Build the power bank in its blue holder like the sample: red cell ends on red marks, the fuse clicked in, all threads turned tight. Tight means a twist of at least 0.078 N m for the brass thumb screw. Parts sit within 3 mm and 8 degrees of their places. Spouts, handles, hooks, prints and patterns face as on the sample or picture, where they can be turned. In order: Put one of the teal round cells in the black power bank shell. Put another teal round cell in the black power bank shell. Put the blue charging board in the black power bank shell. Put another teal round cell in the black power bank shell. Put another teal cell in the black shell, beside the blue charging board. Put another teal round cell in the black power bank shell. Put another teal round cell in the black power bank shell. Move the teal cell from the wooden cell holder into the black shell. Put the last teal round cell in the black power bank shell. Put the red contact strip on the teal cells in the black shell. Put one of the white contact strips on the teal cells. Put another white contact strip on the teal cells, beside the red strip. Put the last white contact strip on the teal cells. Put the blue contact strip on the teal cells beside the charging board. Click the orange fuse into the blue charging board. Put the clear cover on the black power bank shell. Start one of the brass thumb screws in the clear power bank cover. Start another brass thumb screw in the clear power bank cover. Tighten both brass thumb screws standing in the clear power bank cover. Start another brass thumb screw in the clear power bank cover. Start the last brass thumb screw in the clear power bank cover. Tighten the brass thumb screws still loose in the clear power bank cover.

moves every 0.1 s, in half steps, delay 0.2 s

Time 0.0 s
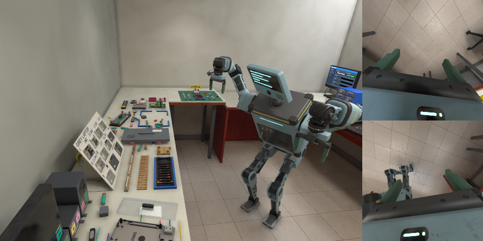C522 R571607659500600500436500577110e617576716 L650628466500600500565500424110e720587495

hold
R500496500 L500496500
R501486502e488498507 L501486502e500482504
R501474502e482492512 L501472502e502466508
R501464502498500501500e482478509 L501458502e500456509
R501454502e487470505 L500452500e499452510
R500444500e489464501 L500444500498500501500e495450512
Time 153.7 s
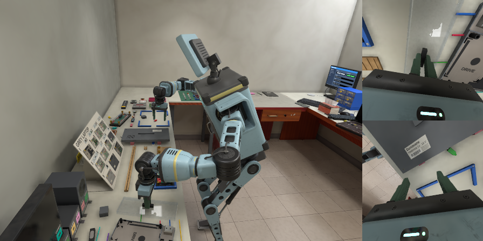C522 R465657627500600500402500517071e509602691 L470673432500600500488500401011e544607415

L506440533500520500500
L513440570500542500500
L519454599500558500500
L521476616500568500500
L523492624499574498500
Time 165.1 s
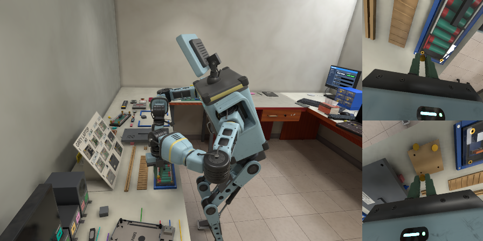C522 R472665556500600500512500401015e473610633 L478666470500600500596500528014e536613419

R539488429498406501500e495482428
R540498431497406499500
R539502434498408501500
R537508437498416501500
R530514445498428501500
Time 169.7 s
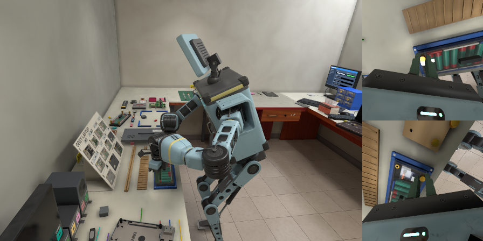C522 R488672527499600499574501567015e492646599 L478671470499600500537500593014e535608419

hold
hold
hold
hold
R495502498499450503515e451446519 L500502500500450500515
R495502498500400504500e415388532 L500502500500400500500
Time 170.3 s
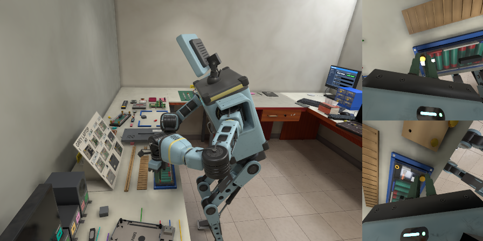C522 R488672527499600499574501567015e492646599 L478671470500600500537500593014e535608419

R495502503502382504500e431392524 L498500501500382500500
R499500503500380500500 L500500500500382500500
R503500501500378500500 L502500499500382500500
R502498499501380502500e484464500 L499500498498382501500
R502498499501382502500 L499500498498380501500
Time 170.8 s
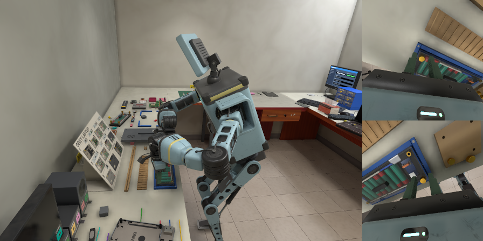C522 R487672528498600499492500600030e479626604 L478672470500600500448500586029e535609419

R502498499500382500500 L500500500501380502500
R502500499500380500500 L500498500501380502500e502500499
R500500500499382503500e491470500 L500500500500382500500
R500500500499382503500 L500500500500382500500
R500498500499382503500 L500500500500382500500
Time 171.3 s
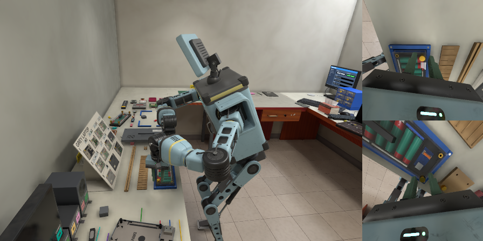C522 R487672528499600500406499535030e475618604 L478671470500600500401500490029e536610419

R500502500501384502500 L503502501500384500500
R500500500501386502500 L500498500500386500500
R500500500501386502500e494474497 L500500500500386500500
R502498499499386503500 L500500500501386502500e500500500
R500500500499388503500 L500500500501388502500
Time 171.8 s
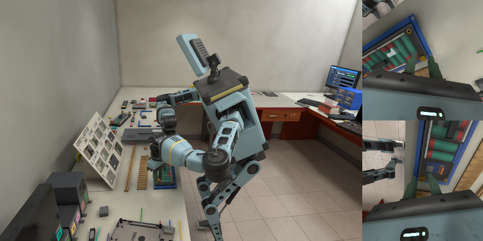C522 R487672528499600500426499433030e474612604 L478671470500600500463500407029e536613419

R500500500501386502500 L500498500500388500500
R500500500501386502500 L500500500500386500500
R502500499500388500500e498482496 L500500500500386500500
R502500499500386500500 L500500500500386500500
R500498500499384503500 L500500500500384500500e500502500
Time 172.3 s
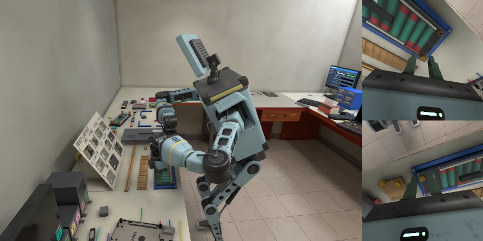C522 R487672528499600500533500406030e473607603 L478671470500600500572501430029e536614419

R500500500499382503500 L500502500500382500500
R500500500499382503480e499484498 L498500501498382501480
R500500500500444500500 L500500500498444501500
R500500500499538498500 L500500500500540500500
R500500500499600498500 L500502500500600500500
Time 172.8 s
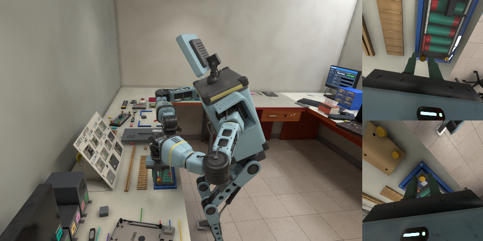C522 R487672528498600500595502470015e473604602 L478671470500600500599500515015e536615420

R500500500501618497500 L500502500500616500500
R500500500500618496500e501512502 L500502500502618499500
R500500500498616496500 L500502500502618499500
R499500498499612498500 L498502501500614500500e496488497
R501500497499612498500 L498502501499614498500
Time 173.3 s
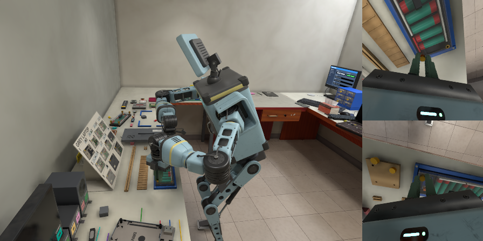C522 R487672528498600500534501406014e473607603 L478671470499600500572501431014e537614419

R501500497498614496500 L498502501499614498500
R501500497498614496500e504516503 L498502501500614500500
R501500497498614496500 L498502501500614500500
R498500496498614496500 L498502501500614500500
R498500496498612496500 L497502504500614500500
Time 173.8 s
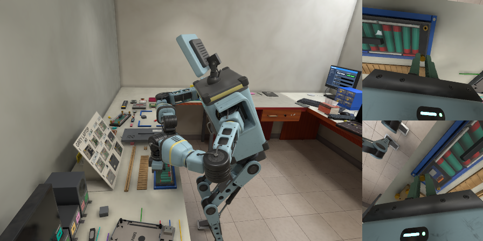C522 R487672528498600500434499425014e474612604 L478671470500600500475500403014e536612419

R498500496499616498500e504518500 L497502504499618498500
R498502496499618498500 L499502503499620498500
R497502495498618496500 L499502503502620499500e497490499
R495502496498620496500 L499502503502620499500
R495502496497620499500 L500502504502620499500
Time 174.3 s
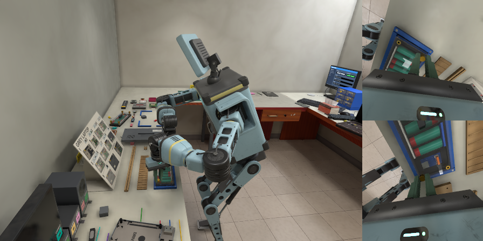C522 R487672528498600501403498524014e475618604 L478671470500600500402500478014e536610419

R495502496497620499500 L500502504501620497500
R494502497497620499500e508526502 L500502504501620497500
R494502497497620499500 L502502504501620497500e496490500
R493502499497620499500 L501502502501620497500
R493502499497620499500 L501502502499620498500
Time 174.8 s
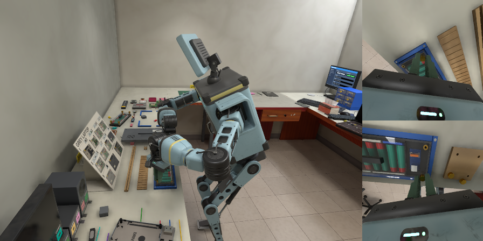C522 R488672528499600501479499598014e478625604 L478671470499600500437499578014e535609419

R493502499497620499500 L501502502499620498500
R491502500500604500500 L500502500499604498500
R492502502500560500500 L500502500499560498500
R492502502500520500500
hold
